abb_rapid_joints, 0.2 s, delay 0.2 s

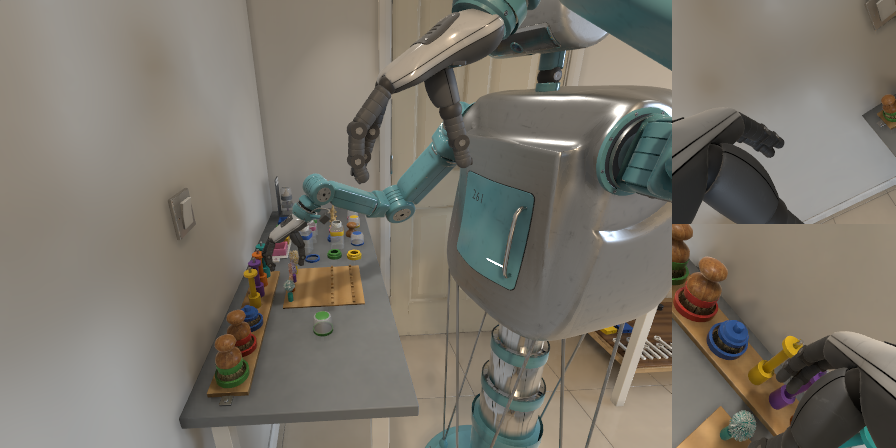R joints 25 29 -15 103 23 -80 21, 522 -290 126, 0 0 -100, 100 -2 0, 62, tips 15 9 124, 24 87 125, 6 85 125. L joints 108 53 -56 121 86 -110 63, 396 231 492, 0 0 -100, -100 0 0, 96, tips 15 12 123, 21 -106 124, 4 -106 125. Torso joints 412. Base. Camera 550 569 570, -18 -91 -37, -98 22 -5
T_ROB_R: MoveAbsJ [25.5,29.2,-14.9,102.7,22.8,-80.4,20.5], vmax, fine, tool0;
T_ROB_R: g_MoveTo 61.6;
T_ROB_R: Set_thumb [15.4,9.1,124.5];
T_ROB_R: Set_index [23.7,86.9,125.5];
T_ROB_R: Set_middle [6.3,84.6,125.4];
T_ROB_L: MoveAbsJ [107.5,53.1,-56.4,120.9,85.7,-109.6,63.0], vmax, fine, tool0;
T_ROB_L: g_MoveTo 96.0;
T_ROB_L: Set_thumb [15.2,12.0,123.1];
T_ROB_L: Set_index [21.2,-105.7,124.2];
T_ROB_L: Set_middle [4.1,-106.2,125.3];
Set_torso [411.9];
Set_base [0.0,0.0,0.0];

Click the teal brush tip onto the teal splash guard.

T_ROB_R: MoveAbsJ [24.7,28.8,-15.2,101.8,22.0,-78.6,20.4], vmax, fine, tool0;
T_ROB_R: g_MoveTo 53.6;
T_ROB_R: Set_thumb [15.4,14.5,124.5];
T_ROB_R: Set_index [23.7,82.5,125.5];
T_ROB_R: Set_middle [6.4,83.1,125.4];
Set_base [-0.1,0.0,0.0];
